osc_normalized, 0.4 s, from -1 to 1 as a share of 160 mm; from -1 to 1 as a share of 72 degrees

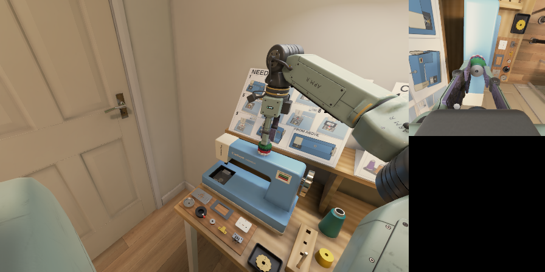R 726 218 305, 0 0 -100, -99 -11 0, 26. Base. Camera 224 60 590, 65 57 -50, 66 -75 0

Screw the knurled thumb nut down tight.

[-0.002, -0.001, -0.001, -0.004, 0.003, -0.695, 1.00, 0.000, 0.000, 0.000]
